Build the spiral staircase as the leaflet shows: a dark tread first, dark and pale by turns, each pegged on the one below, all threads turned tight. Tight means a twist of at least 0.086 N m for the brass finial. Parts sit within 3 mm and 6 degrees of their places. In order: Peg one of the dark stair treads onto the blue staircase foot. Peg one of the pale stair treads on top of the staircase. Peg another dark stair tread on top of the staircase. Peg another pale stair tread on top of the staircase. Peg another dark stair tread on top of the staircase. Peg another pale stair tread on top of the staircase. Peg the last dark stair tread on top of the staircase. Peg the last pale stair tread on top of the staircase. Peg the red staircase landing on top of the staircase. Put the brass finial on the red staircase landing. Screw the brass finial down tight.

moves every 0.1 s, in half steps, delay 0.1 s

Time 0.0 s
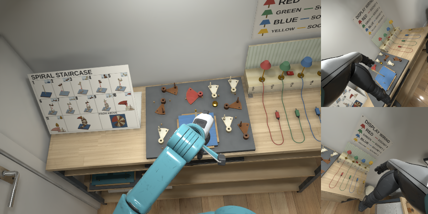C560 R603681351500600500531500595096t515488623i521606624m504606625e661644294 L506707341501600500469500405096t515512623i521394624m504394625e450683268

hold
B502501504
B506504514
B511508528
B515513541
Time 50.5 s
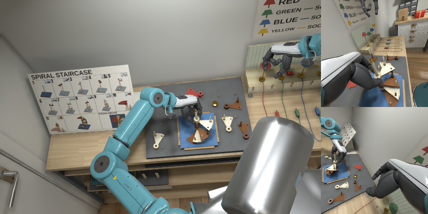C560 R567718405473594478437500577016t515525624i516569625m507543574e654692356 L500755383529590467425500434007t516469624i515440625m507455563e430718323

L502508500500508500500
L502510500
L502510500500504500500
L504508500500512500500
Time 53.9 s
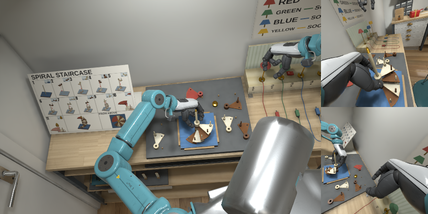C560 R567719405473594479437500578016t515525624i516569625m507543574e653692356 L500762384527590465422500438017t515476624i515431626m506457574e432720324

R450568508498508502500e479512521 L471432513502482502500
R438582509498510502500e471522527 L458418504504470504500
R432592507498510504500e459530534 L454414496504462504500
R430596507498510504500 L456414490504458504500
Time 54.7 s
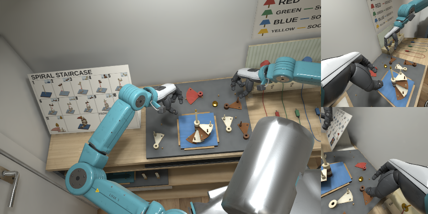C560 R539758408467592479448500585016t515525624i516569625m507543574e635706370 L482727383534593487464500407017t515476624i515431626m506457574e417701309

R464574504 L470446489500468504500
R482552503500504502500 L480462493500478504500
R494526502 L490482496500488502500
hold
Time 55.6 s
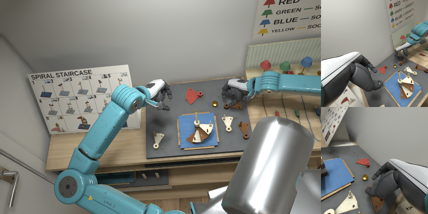C560 R533770409464591480450500587016t515525624i516569625m507543574e630713371 L477718382534594494481500402017t515476624i515431626m506457574e415696305

R500538500
R500538502
R500534500
R502524500
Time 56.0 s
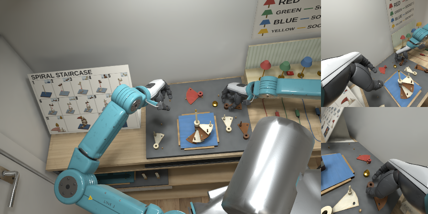C560 R534779409465591479450500587016t515525624i516569625m507543574e628716370 L477719382534594494481500402017t515476624i515431626m506457574e415696305

hold
R500502500
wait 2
Rt500504500i500497500
Rt500505500i500496500
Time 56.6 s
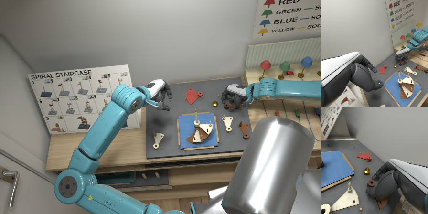C560 R534780409465591480450500587015t515525624i516569625m507543574e628717370 L477719382534594494481500402017t515476624i515431626m506457574e415696305

Rt500505500i500496500
Rt500505500i500496500
Rt500504500i500496500
Rt500504500i500495500
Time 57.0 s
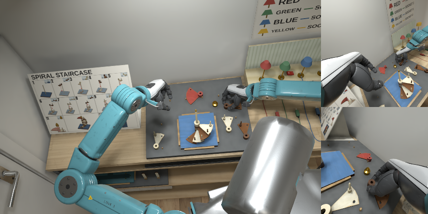C560 R534780409465591480450500587008t515531625i516564626m507543574e628717370 L477719382534594494481500402017t515476624i515431626m506457574e415696305

Rt500502499i500498499
Rt501507498i501493498m500500499
Rt501513496i502487496m500500497
Rt501515495i502485495
R500494500t501516495m500500497
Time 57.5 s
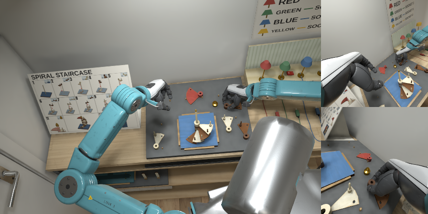C560 R534780409465591480450500587006t515532624i516562625m507543572e628717370 L477719382534594494481500402017t515476624i515431626m506457574e415696305

R500474500m500500497
R496450498i502485495m500500497
R488424491m500500497
R475408479500502500500
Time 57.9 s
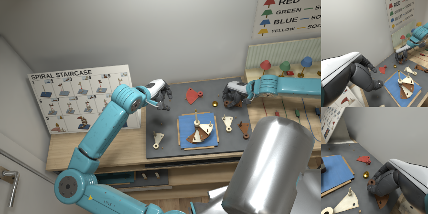C560 R533770408464591480450500587005t515532624i515562625m507543568e629713371 L477719382534594494481500402017t515476624i515431626m506457574e415696305

R461408466m500500497e487460515
R446414456500504500500e469462519
R438422449500506498500e455466522
R434424447500506498500m500500497e445468522
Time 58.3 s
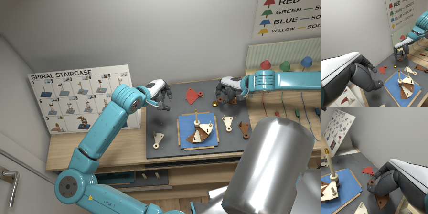C560 R522751399464591481453500588005t515532624i515562625m507543566e623705375 L477719382534594494481500402017t515476624i515431626m506457574e415696305

R434424447500506500500e439466521
R434426447500506500500e435462517
R436430447500504500500m500501499e430462513
R442442452500504500500e436466509
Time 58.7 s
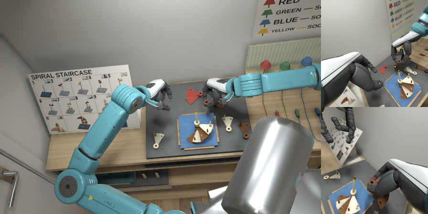C560 R508735388463591483457500590006t515532624i515562625m507544563e610698378 L477718382534594494481500402017t515476624i515431626m506457574e415696305

R457470466
R473494479500502500500
R488502491
hold
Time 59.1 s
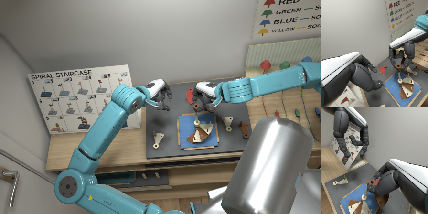C560 R501732383463592484459500591006t515532624i515562625m507544563e602695379 L477719382534594494481500402017t515476624i515431626m506457574e415696305

hold
R498504500
R498508500502500498500
R498512500
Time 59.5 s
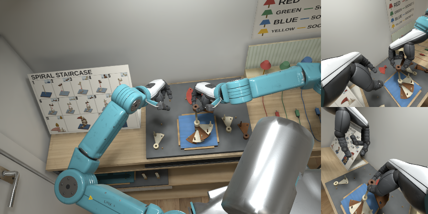C560 R501732382464592484459500591006t515532624i515562625m507544563e601695379 L477719382534594494481500402017t515476624i515431626m506457574e415696305

R500516500
R500518500
R500518500
R500520500
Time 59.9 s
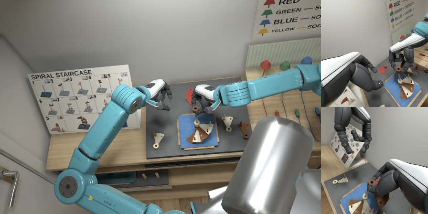C560 R501736383464592484459499591006t515532624i515562625m507544563e601698379 L477719382534594494481500402017t515476624i515431626m506457574e415696305

R500526500
R502542500
R502556500e502526498
R500556500
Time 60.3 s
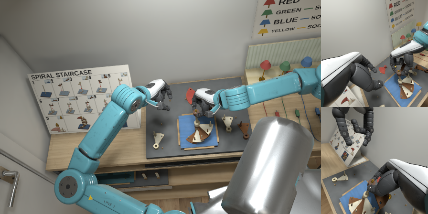C560 R501745382464592484459499591006t515532624i515562625m507544563e601702379 L477719382534594494481500402017t515476624i515431626m506457574e415696305

R500544500
R500526500 L500500500
hold
hold
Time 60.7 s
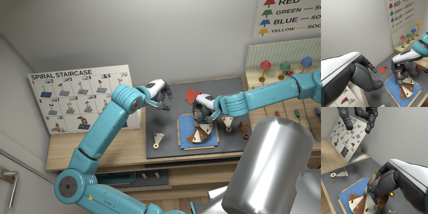C560 R501751383464592484459499591006t515532624i515562625m507544563e601706378 L477718382534594494481500402017t515476624i515431626m506457574e415696305

hold
R500502500
R500504500500502500500
R502508500
R500510500
R500510500500506500500
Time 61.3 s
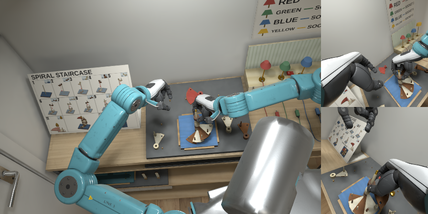C560 R501752382464592485459499591006t515532624i515562625m507544563e601707378 L477718382534594494481500402017t515476624i515431626m506457574e415696305

R500508498500516500500
R502506498500518500500
R500508498500512500500
R500510500500502500500
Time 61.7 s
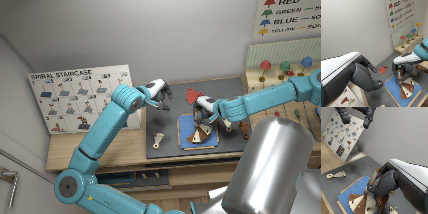C560 R501754382462592488468499595006t515532624i515562625m507544563e599709378 L477718382534594494481500402017t515476624i515431626m506457574e415696305

R500512500500494500500
R500512502500492500500
R500510502500492500500
R500510500500490500500
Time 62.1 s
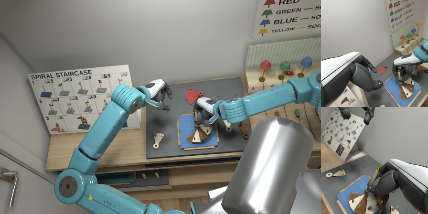C560 R501756382463592487465499594006t515532624i515562625m507544563e600710378 L477718382534594494481500402017t515476624i515431626m506457574e415696305

R500512500500490500500
R500512500500492500500
R500510500
R500508500500498500500
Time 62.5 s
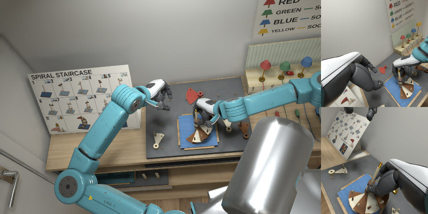C560 R501758382464592485460499591006t515532624i515562625m507544563e601711377 L477718382534594494481500402017t515476624i515431626m506457574e415696305

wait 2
Rt502512497i502489497
Rt501504499i501496499
Rt500499500i500501500
Rt500499500i500501500
Rt500498500i500502500
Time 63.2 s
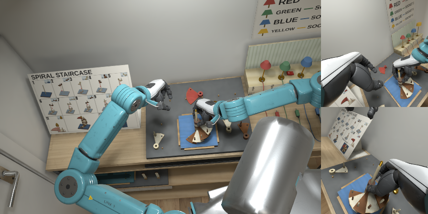C560 R501759382464592484459499591008t515531624i515564625m507544563e602711377 L477718382534594494481500402017t515476624i515431626m506457574e415696305

Rt500498500i500502500
Rt500494500i500504500m500500502
Rm500499506
Rt500496500m500498507
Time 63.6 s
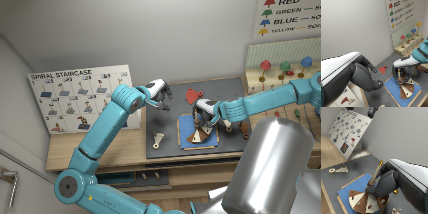C560 R501759382464592484459499591015t515526624i515567625m507544565e601711377 L477718382534594494481500402017t515476624i515431626m506457574e415696305

Rm499499507
R500498500m499500506
Rm500500502
R500498500m500500502
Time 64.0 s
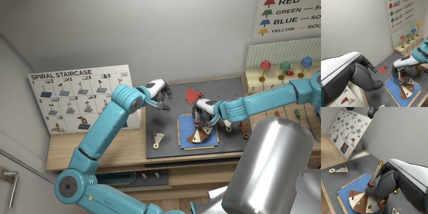C560 R501759382464592484459499591016t515525624i516569625m506543572e601711377 L477718382534594494481500402017t515476624i515431626m506457574e415696305

R500496502m500501502
R502492502e500488502
R510478506e510478504
R522462509498500498500 L498502498
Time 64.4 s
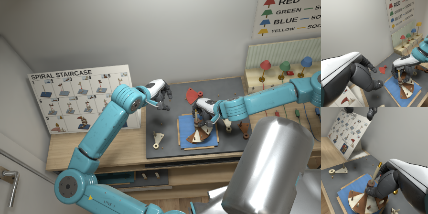C560 R502757383464592484459499591016t515525624i516569625m506544574e602709378 L477718382534594494481500402017t515476624i515431626m506457574e415696305

R545442516500502494500 L492518492500496500500
R563430523504504490500 L483540487500490498500
R577430527507506486500 L471564477500482496500
R587438528507508482500e558440492 L461580470500478496500
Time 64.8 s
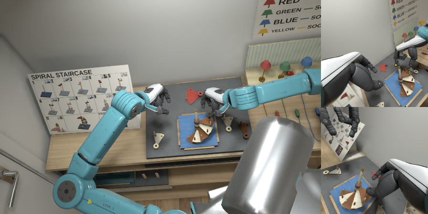C560 R515743388469594488462500592016t515525624i516569625m506544574e612699378 L474726379535593496489500401017t515476624i515431626m506457574e412699299

R591442528507510480500e556442488 L457590466500476496500
R591444530507510478500e551450484 L457596466500476496500
R591444530507510478500e549452480 L457598466500476496500
R589442530507510478500 L459596468500478496500
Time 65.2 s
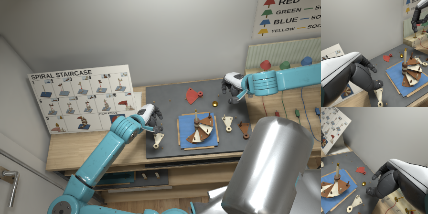C560 R535731394483598495468499595016t515525624i516569625m506544574e624688374 L464747372538592503507500400017t515476624i515431626m506457574e409704284

R587446528505510478500 L461596470500478496500
R581450529503508478500 L465590473500480498500
R565458523503506482500 L475574479500486498500
R547470516503506488500 L485554487500492498500
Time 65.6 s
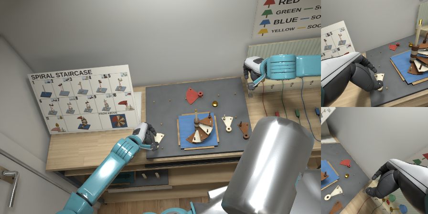C560 R552720400497600499474500597016t515525624i516569625m506544574e633682370 L457765367540591508520500402017t515476624i515431626m506457574e408707276

R524486509 L492530494500496500500
hold
L500502500
L502500500
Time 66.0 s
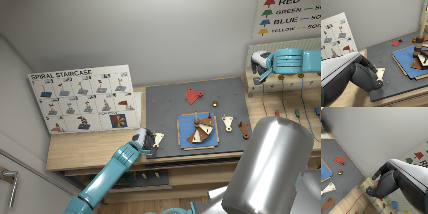C560 R555719401500600500476500597016t515525624i516569625m506544574e634681369 L456769366540591509522500402017t515476624i515431626m506457574e409708275

hold
hold
hold
L498512502
L498526502
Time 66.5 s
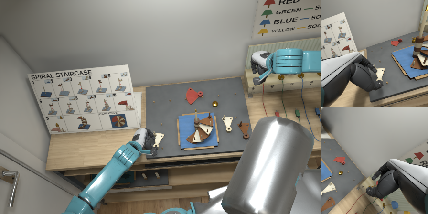C560 R555719401500600500476500597016t515525624i516569625m506544574e634681369 L456769366540591509522500402017t515476624i515431626m506457574e408708276

R500500500 L498538502
L498540500
L500534500
L500524500
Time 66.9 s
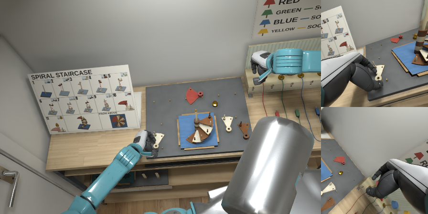C560 R555719401500600500476500597016t515525624i516569625m506544574e634681369 L456777367540591509522500402017t515476624i515431626m506457574e409711277

L500512500
hold
hold
Lt500495500i500505500
hold
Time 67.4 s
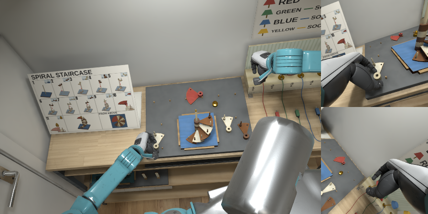C560 R555719401500600500476500597016t515525624i516569625m506544574e634681369 L456779367540591509522500402017t515476624i515431626m506457574e409712278

Lt500495500i500506500
Lt500496500i500506500
L500502500t500496500i500506500
Lt500496500i500507500
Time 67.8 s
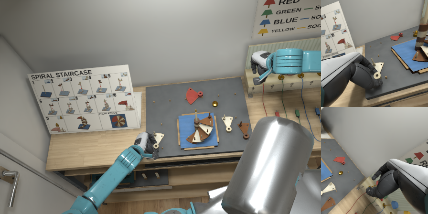C560 R555719401500600500476500597016t515525624i516569625m506544574e634681369 L456779367540591509522500402009t515470624i515436626m506457574e409712278

Lt500497499i500505498
Lt501491497i502510496m500500498
Lt501485495i503515494m500500497
Lt501484495i502515495
